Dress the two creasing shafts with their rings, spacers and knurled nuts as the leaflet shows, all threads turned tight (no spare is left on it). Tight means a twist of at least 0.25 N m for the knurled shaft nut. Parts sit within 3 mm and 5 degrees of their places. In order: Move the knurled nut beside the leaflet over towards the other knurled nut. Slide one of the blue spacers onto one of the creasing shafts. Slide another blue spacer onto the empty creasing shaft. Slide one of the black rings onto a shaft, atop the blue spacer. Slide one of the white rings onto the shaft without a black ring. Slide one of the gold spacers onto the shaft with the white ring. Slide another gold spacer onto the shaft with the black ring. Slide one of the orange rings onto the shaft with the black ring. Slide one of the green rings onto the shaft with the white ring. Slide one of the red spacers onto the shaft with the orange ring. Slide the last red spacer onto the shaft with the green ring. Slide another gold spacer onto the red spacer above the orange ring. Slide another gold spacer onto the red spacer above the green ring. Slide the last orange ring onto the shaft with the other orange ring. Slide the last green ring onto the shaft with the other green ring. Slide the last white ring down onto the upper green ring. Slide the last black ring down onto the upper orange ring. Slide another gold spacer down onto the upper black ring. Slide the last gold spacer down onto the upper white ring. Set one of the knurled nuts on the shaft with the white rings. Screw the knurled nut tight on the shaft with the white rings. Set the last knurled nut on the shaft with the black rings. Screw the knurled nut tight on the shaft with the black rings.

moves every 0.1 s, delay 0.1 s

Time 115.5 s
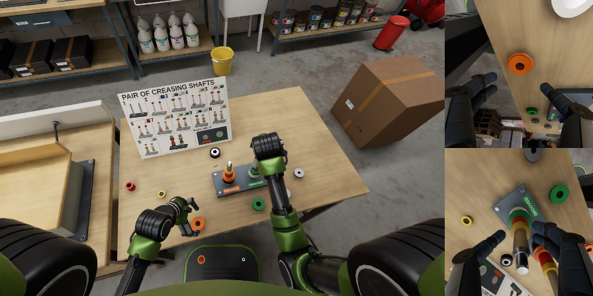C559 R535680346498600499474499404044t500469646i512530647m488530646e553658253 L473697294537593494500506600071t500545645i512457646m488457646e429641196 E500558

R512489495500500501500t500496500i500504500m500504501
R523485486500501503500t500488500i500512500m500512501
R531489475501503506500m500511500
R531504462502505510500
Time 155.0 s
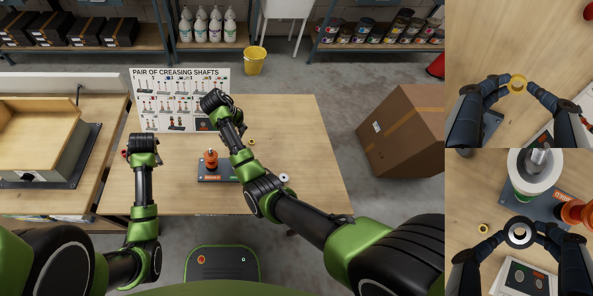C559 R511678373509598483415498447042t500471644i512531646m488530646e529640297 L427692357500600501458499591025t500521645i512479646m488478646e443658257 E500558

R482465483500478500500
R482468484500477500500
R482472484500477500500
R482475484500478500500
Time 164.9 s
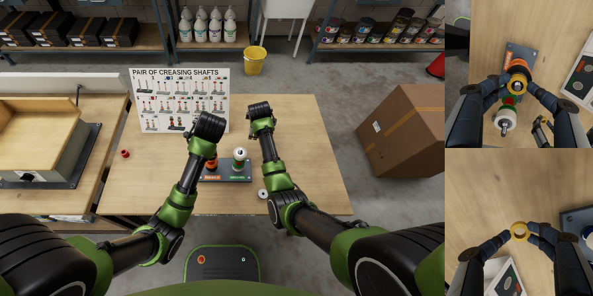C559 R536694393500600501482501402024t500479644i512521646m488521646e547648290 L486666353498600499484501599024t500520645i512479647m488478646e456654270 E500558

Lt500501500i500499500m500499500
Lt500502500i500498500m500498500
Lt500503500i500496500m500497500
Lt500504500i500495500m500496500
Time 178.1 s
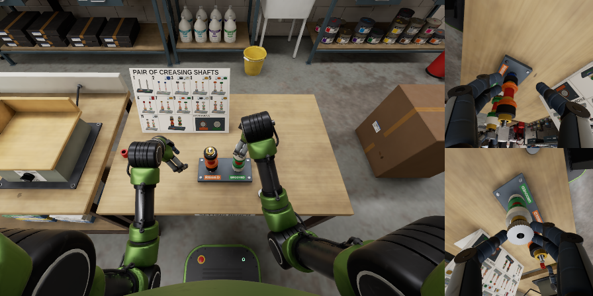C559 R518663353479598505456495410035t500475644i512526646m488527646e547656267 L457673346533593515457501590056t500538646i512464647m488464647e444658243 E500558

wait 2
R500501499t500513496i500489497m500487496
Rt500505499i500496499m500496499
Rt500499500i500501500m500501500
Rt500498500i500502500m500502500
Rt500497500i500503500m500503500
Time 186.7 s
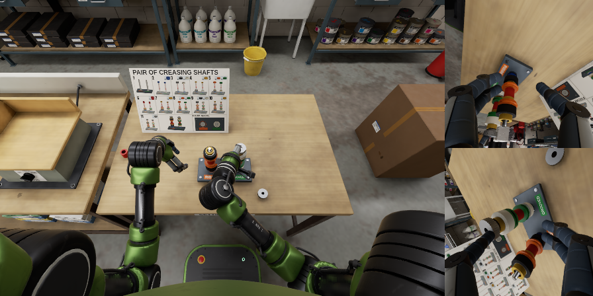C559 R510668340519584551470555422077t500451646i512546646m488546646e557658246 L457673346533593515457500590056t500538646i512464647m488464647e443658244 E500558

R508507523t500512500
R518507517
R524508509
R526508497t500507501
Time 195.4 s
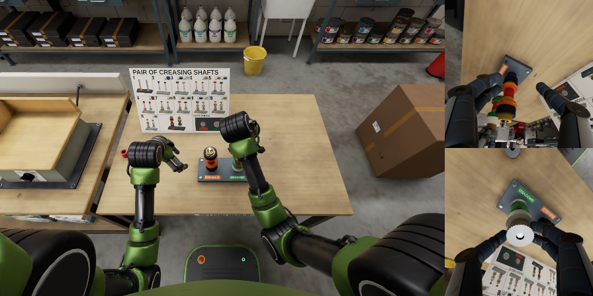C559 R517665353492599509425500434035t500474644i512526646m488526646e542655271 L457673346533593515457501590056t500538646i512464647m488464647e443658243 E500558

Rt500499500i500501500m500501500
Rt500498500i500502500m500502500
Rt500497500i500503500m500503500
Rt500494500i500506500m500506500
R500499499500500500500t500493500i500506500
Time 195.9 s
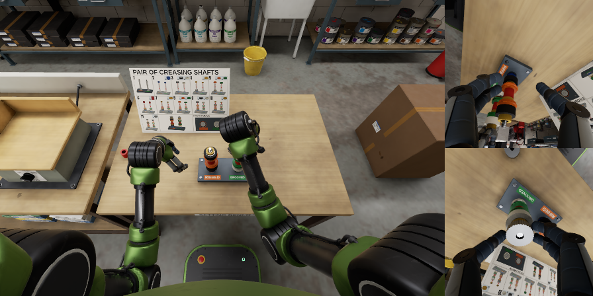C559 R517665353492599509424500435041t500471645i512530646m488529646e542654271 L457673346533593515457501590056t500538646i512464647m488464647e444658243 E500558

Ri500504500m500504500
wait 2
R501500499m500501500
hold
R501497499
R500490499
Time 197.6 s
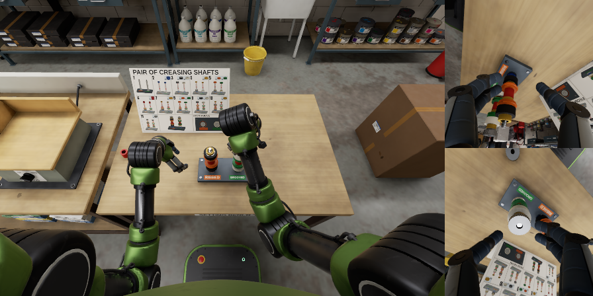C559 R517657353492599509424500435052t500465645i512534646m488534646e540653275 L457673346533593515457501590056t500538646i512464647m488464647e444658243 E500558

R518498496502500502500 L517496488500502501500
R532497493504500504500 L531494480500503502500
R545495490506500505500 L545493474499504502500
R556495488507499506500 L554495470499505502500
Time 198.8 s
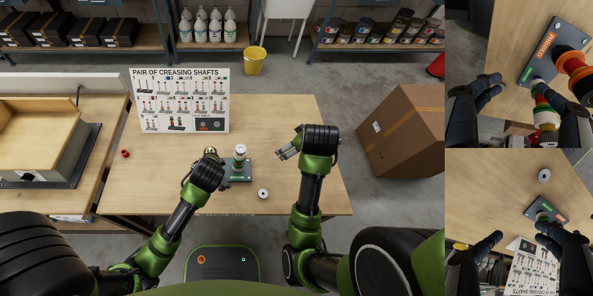C559 R559654346476593526425499434052t500465645i512534646m488534646e554658255 L501678328527596508471500596056t500538646i512464647m488464647e441658245 E500558

R504499498 L559528494498506502500
L559528494498506502500
L558528494499505502500
R499499499 L557527494499505502500
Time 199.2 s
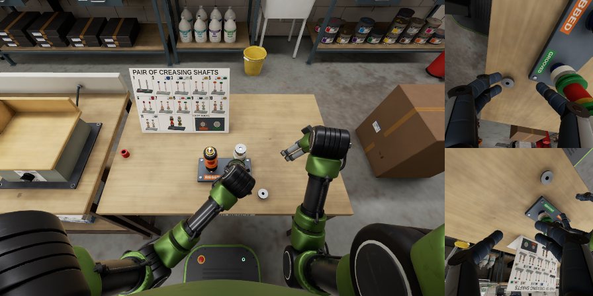C559 R562653346475593528425500434052t500465645i512534646m488534646e555658254 L522688326524597505477501597056t500538646i512464647m488464647e449658253 E500558

L550524494499504502500
L538517496499504501500
L524511497
L512505498
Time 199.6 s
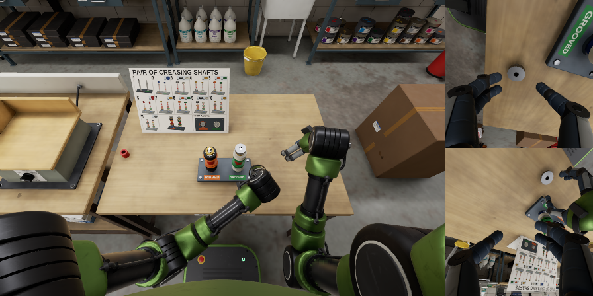C559 R562653345475593528425500434052t500465645i512534646m488534646e554658254 L540696324522598502482502598056t500538646i512464647m488464647e459656259 E500558

hold
hold
hold
hold
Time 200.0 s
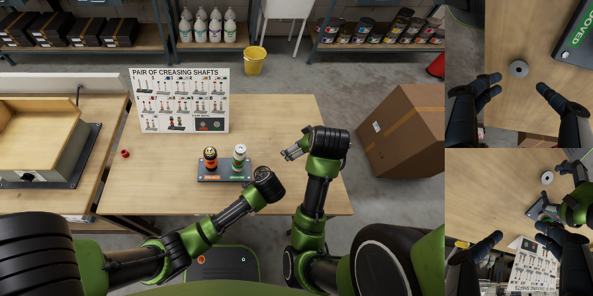C559 R562653346475593528425500434052t500465645i512534646m488534646e554658254 L543698324522598502483502598056t500538646i512464647m488464647e462656260 E500558

hold
hold
hold
R498499499
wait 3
L499507499
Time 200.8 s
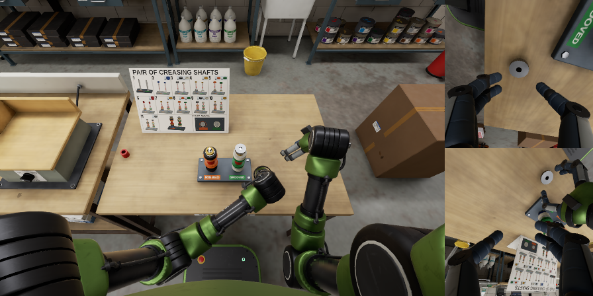C559 R562653346475593528425500434052t500465645i512534646m488534646e554658254 L543698324522598502483502598056t500538646i512464647m488464647e462656260 E500558

L499515499t500496500i500504500m500504500
L498526499t500495499i500504499
L498532499t500497500i500503500m500503500
L499530499t500494499i500505499m500505499
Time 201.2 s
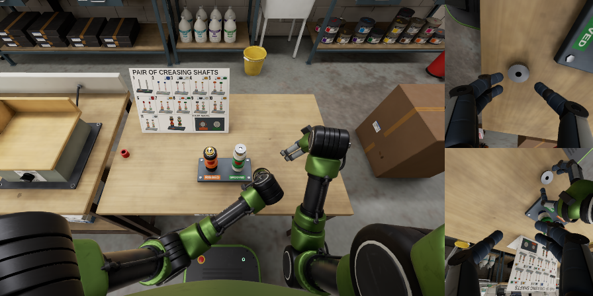C559 R562653346475593528425500434052t500465645i512534646m488534646e554658254 L543704324522598502483502598050t500534645i512467646m488467647e461656260 E500558

L499522499t500488498i500509499m500509498
L500512499t500494500i500506500m500507500
L499505499500500500500t500497501i500504501
L499503499t500498500i500503500m500502500
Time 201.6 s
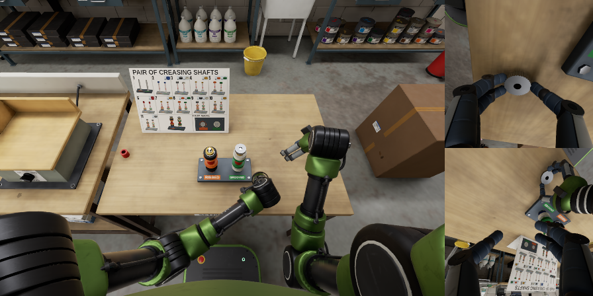C559 R562653346475593528425500434052t500465645i512534646m488534646e554658254 L543711324522598502483502598038t500527645i512472646m488472646e461656259 E500558

Lt500488497i500509498m500508498
Lt500480493i500514496m500514496
Lt500480493i500515496m500514496
Lt500480492i500517495m500517495
L499499499t500480493
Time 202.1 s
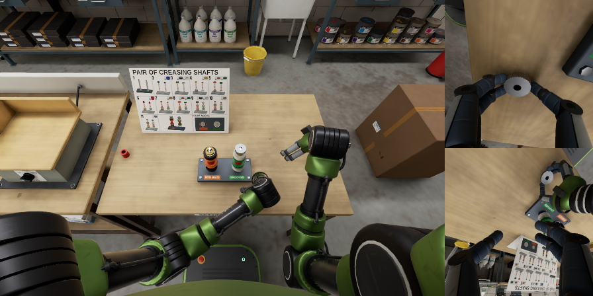C559 R562653346475593528425500434052t500465645i512534646m488534646e554658254 L543711324522598501483502598034t500525644i512473646m488473646e461656259 E500558

L499493499
L499483499
L495467500500499500500
L488454501500497500500
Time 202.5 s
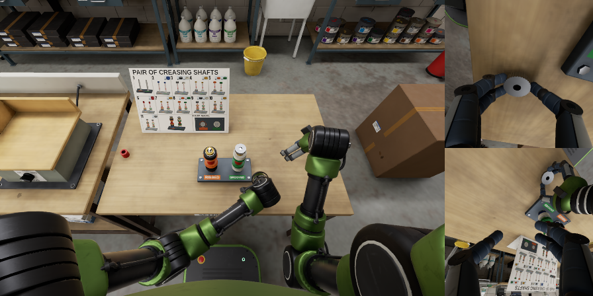C559 R562653346475593528425500434052t500465645i512534646m488534646e554658254 L543710324522598501483502598034t500525644i512473646m488473646e461656259 E500558

L478445502500495500500
L470442504500493500500
L465442505500492500500
L463443506500492500500
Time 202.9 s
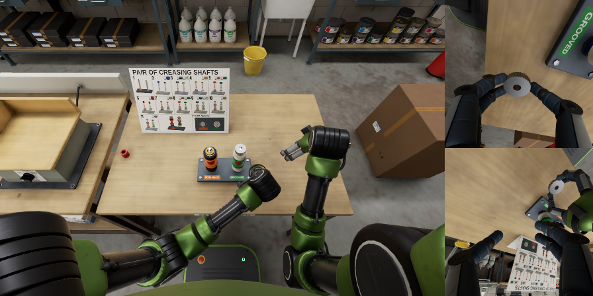C559 R562653346475593528425500434052t500465645i512534646m488534646e554658254 L537693325522598503478502598034t500524644i512473646m488473646e459656259 E500558

L462443505500492500500
L462444507500492500500
L459446510500491501500
L457450514500490501500
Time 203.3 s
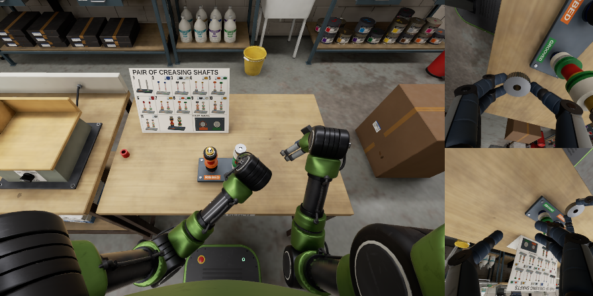C559 R562653346475593528425500434052t500465645i512534646m488534646e554658254 L524674327522597505469502595034t500524644i512473646m488473646e457656259 E500558

L453457520500490501500
L450465526500490500500
L448475533500490500500
L448485538500490500500
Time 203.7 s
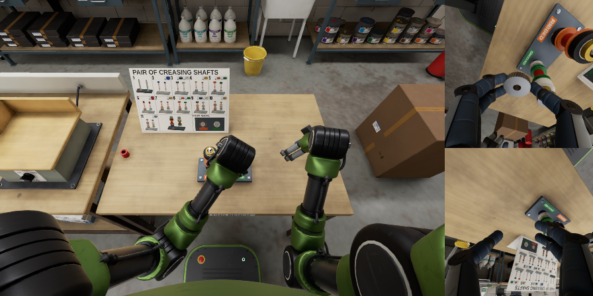C559 R562653346475593528425500434052t500465645i512534646m488534646e554658254 L509659334521597507458502591034t500524644i512473646m488473646e458656263 E500558

L450495540500490501500
L455501539500491501500
L464504531500493501500
L475504522
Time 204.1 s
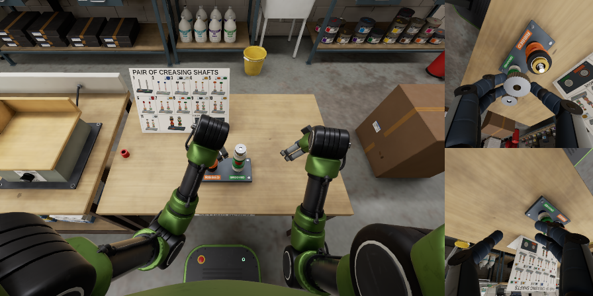C559 R562653345475593528425500434052t500465645i512534646m488534646e555658253 L493655347520597509448503586034t500524644i512473646m488473646e456655269 E500558

L486502511501498500500
hold
hold
L500499499
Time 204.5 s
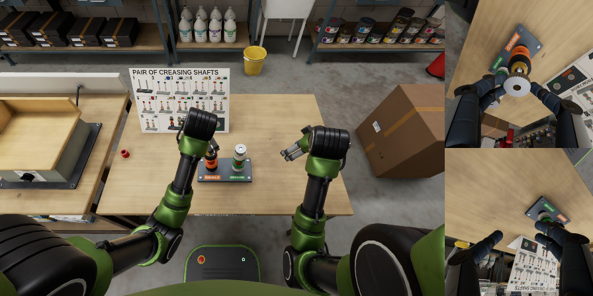C559 R562653345475593528425500434052t500465645i512534646m488534646e555658253 L486657353520597510445503584034t500524644i512473646m488473646e455654271 E500558

hold
hold
hold
L499504500499499501500
L499509500497499501500
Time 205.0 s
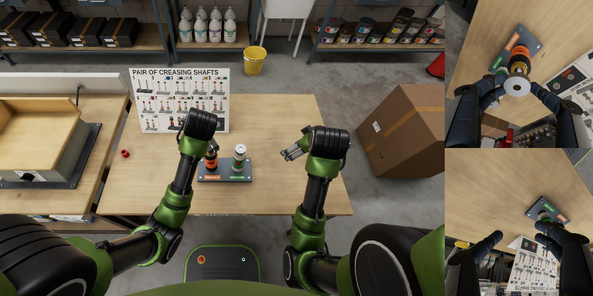C559 R562653345475593528425500434052t500465645i512534646m488534646e554658253 L486657353520597510445502583034t500524644i512473646m488473646e455654271 E500558

L499511500
L499510500498500500500
L499508500
L499507499
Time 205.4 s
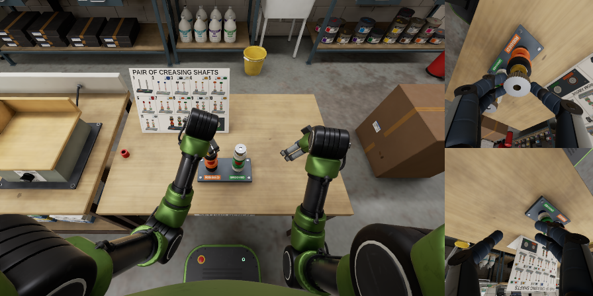C559 R562653345475593528425500434052t500465645i512534646m488534646e554658253 L486660354519598508444504583034t500524644i512473646m488473646e455654271 E500558

L500505499
L499506499500501500500t500482494i500518495
L500503499500505500500
L499501499500509500500
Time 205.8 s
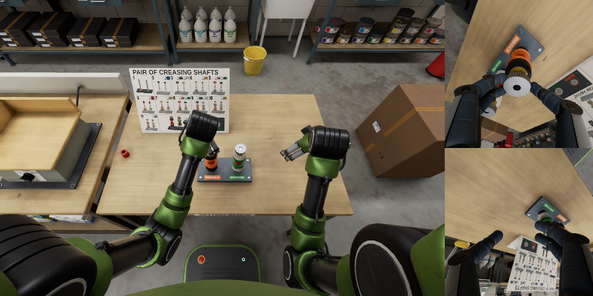C559 R562653345475593528425500434052t500465645i512534646m488534646e554658254 L486663354519598507445505583034t500524644i512473646m488473646e454655270 E500558

L499500500500515500500
L499500500500520500500
L500500500500523500500
L500500500500523500500
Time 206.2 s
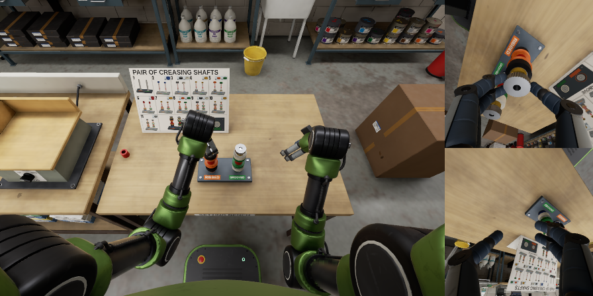C559 R562653346475593528425500434052t500465645i512534646m488534646e554658254 L486663354520598504458505590034t500524644i512473646m488473646e453655270 E500558

L499500500500521500500
L499500500501518500500
L499500500501512500500
hold
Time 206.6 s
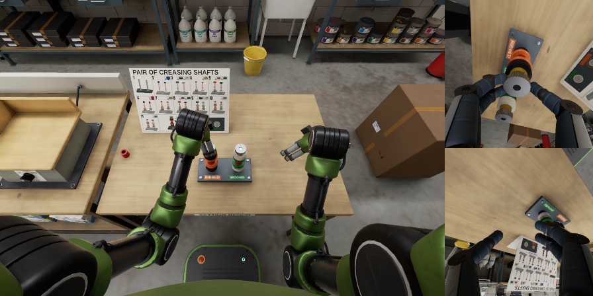C559 R562653346475593528425500434052t500465645i512534646m488534646e554658254 L486663354520598499482505598034t500524644i512473646m488473646e452655270 E500558

hold
hold
L499499499
hold
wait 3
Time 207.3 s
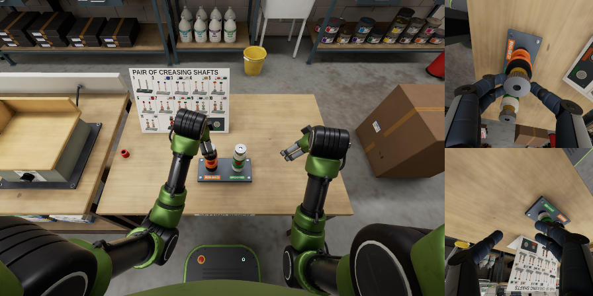C559 R562653345475593528425500434052t500465645i512534646m488534646e554658254 L486663354520598498487504599034t500525644i512473646m488473646e452655270 E500558

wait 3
Lt500483495i500517495
Lt500492498i500508498m500508498
Lt500501500i500500501m500500501
Lt500501500i500498500m500498500
Lt500502500i500497500m500497500
Lt500503500i500497500m500497500
Lt500510501i500492500m500492500
Lt500518501i500484500m500484500
Lt500516501i500486500
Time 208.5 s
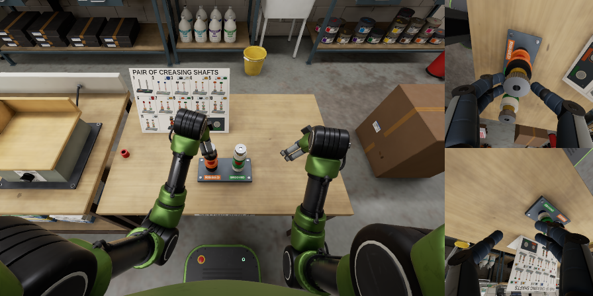C559 R562653345475593528425500434052t500465645i512534646m488534646e555658253 L486663354520598498487504599045t500530645i512468647m488468647e452655270 E500558

Lt500511500
hold
hold
hold
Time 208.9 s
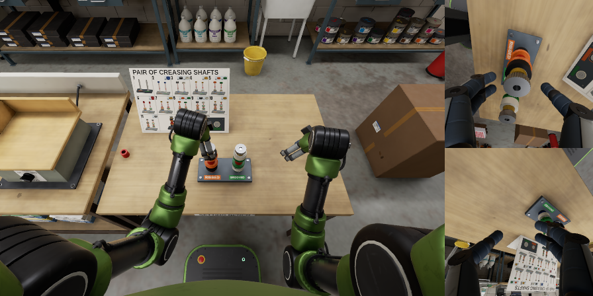C559 R562653345475593528425500434052t500465645i512534646m488534646e554658253 L486663354520598498487504599075t500547645i512454647m488454647e452655270 E500558

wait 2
L500496499
L500489499
L501487498503499501500
L501489495507498504500
L502496491512496507500
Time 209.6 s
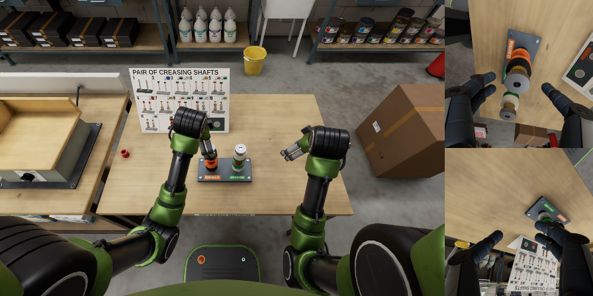C559 R562653345475593528425500434052t500465645i512534646m488534646e555658253 L486660354520598499487504599075t500547645i512454647m488454647e452655271 E500558

L502500489516495509500
L503504488518494510500
L503506489519494511500
L503507489519494511500
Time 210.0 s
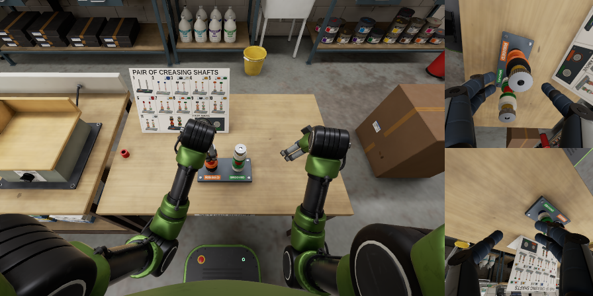C559 R562653345475593528425500434052t500465645i512534646m488534646e554658253 L487660351510598516482486597076t500547645i512454647m488454647e451657263 E500558

L503507490519494511500
L503507490518494510500
L503507490517494510500
L502508491514495508500
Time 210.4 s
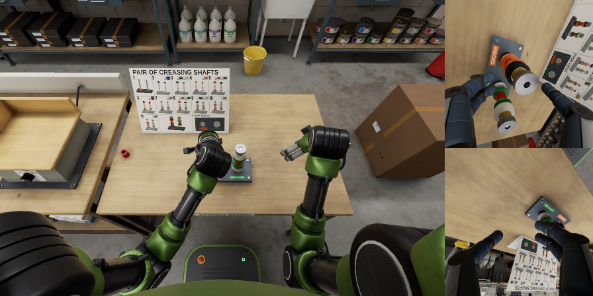C559 R562653346475593528425500434052t500465645i512534646m488534646e554658254 L488662349496593538478462590076t500547645i512454647m488454647e447658252 E500558

L502508493511497506500
L501510496
L500513498
L504512499
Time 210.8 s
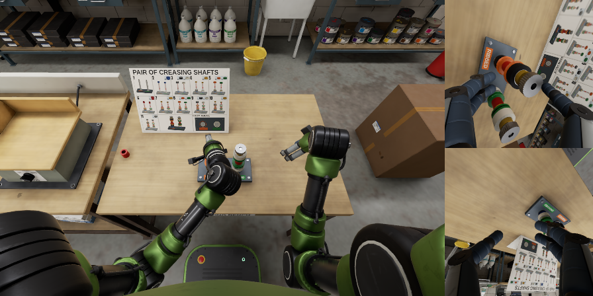C559 R562653346475593528425500434052t500465645i512534646m488534646e554658254 L488665347486586550478448583076t500547645i512454647m488454647e443658248 E500558

L511510499
L517508495
L519507489t500496501
L513506482t500493501
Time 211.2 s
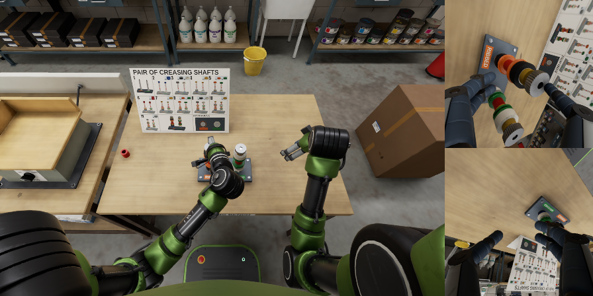C559 R562653346475593528425500434052t500465645i512534646m488534646e555658254 L491667347486584552478446581081t500552645i512454647m488454647e443658249 E500558

L503505477t500491501
L491504477t500488501
L480504481498500500500t500486501
L474504491t500485501
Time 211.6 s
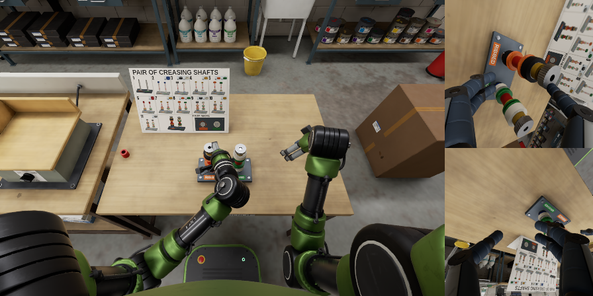C559 R562654346475593528425500434052t500465645i512534646m488534646e554658254 L493668340486584552478446581084t500555645i512454647m488454647e441658246 E500558

L473504502t500484501
L478505513t500484501
L485506521
L496507524t500487500
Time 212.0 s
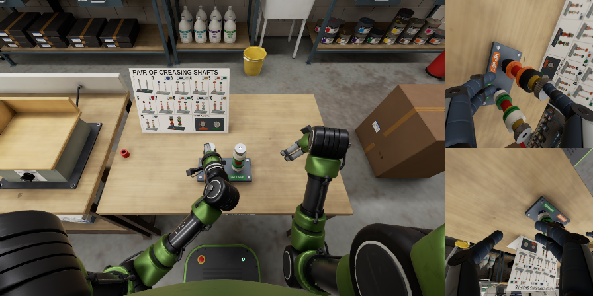C559 R562653346475593528425500434052t500465645i512534646m488534646e554658254 L486667340486584553479446581077t500549645i512454647m488454647e436658243 E500558

L506508523
L516509516
L523509508t500492501
L524509497t500493501
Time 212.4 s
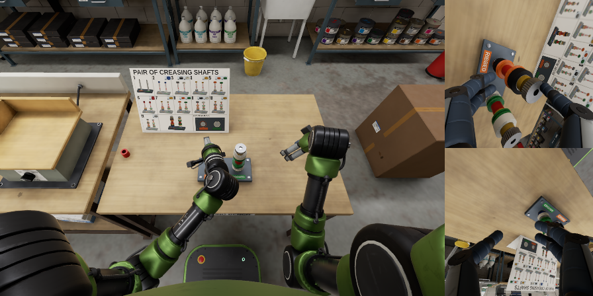C559 R562653346475593528425500434052t500465645i512534646m488534646e555658255 L487667348486583553478445581073t500544645i512454647m488454647e441658247 E500558

L521508486t500493501
L512508479
L502507475
L490507477
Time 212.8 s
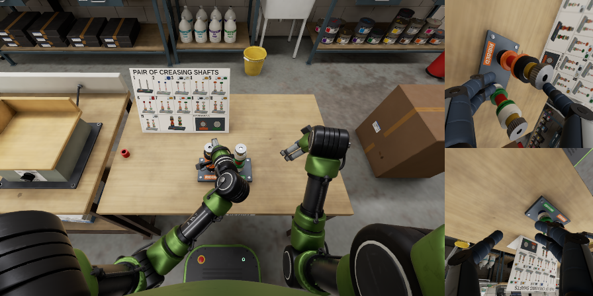C559 R562653346475593528425500434052t500465645i512534646m488534646e555658254 L494667344486584553478445581078t500549646i512454647m488454647e443658248 E500558

L480506482t500487501
L475506492t500486501
L473506503t500486500
L478507513t500486500
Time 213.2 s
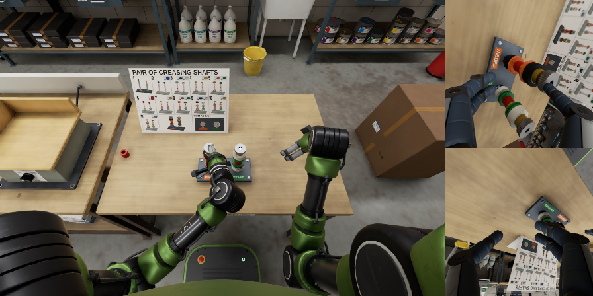C559 R562653346475593528425500434052t500465645i512534646m488534646e554658254 L490667339486584553479445581078t500549646i512454647m488454647e437658244 E500558

L485507521t500487500
L496508524
L507509523
L516510516t500493501
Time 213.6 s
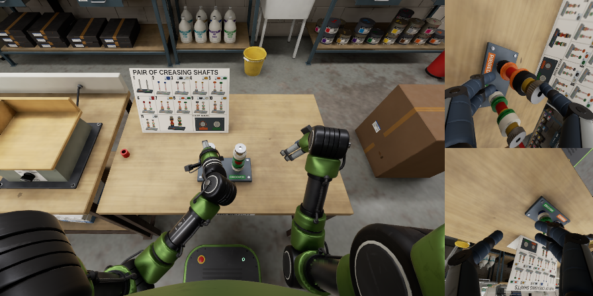C559 R562653346475593528425500434052t500465645i512534646m488534646e554658255 L485667345486584553479445581072t500543645i512454647m488454647e438658244 E500558

L523509508t500494501
L524509496
L520509486t500493500
L511508479t500492500
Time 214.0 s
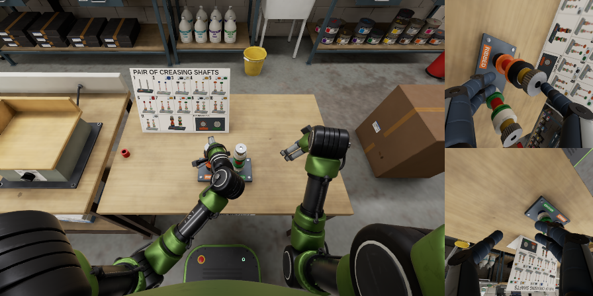C559 R562653346475593528425500434052t500465645i512534646m488534646e555658254 L491667348485583553478445580075t500546646i512454647m488454647e444658249 E500558

L501507475
L490506477
L480506482t500487500
L475506492
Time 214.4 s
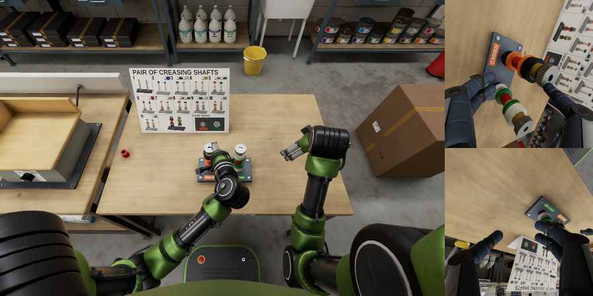C559 R562653346475593528425500434052t500465645i512534646m488534646e554658254 L493668340486584553478445581079t500550645i512454647m488454647e440658246 E500558

L473506503t500487500
L478507514t500487501
R499500500 L486507521t500488501
L497507524
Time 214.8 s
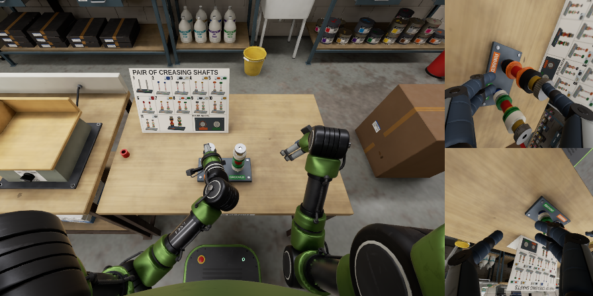C559 R562653346475593528425500434052t500465645i512534646m488534646e554658254 L486667341486584553479445581075t500547645i512454647m488454647e436658243 E500558

L508508523
L517509516
L523509507t500493501
L524509495
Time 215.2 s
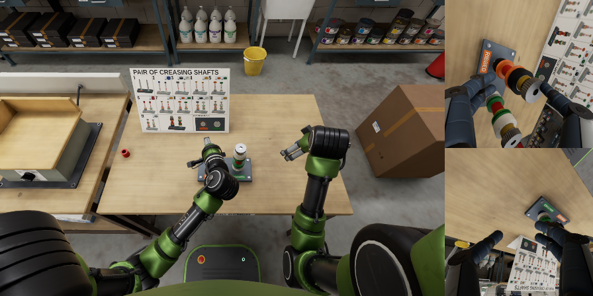C559 R562653346475593528425500434052t500465645i512534646m488534646e555658255 L487667348486584553478445581073t500544646i512454647m488454647e441658247 E500558

L520509485t500493500
L511508478
L500507475
L489506477
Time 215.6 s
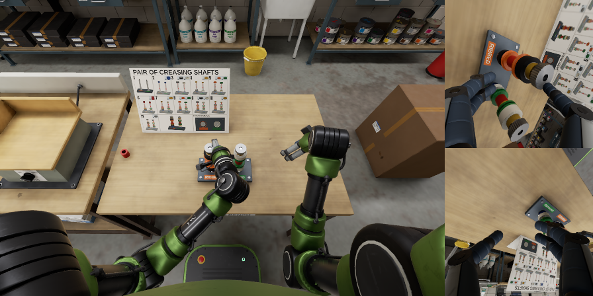C559 R562653346475593528425500434052t500465645i512534646m488534646e555658254 L494668344486584553478445581078t500550646i512454647m488454647e443658248 E500558

L480506483t500487500
L475506493
L473506504t500486500
L478506514
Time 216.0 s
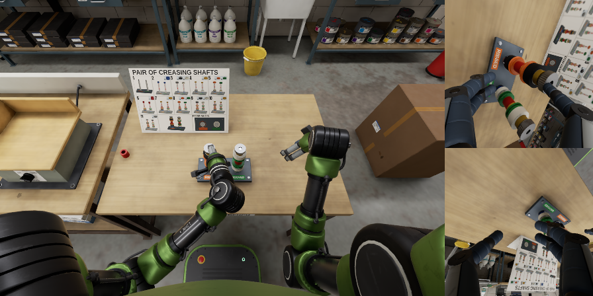C559 R562653346475593528425500434052t500465645i512534646m488534646e554658254 L489668339486584553479445581078t500549645i512454647m488454647e437658244 E500558

L486507521
L498508523
L508508522t500492501
L517509516
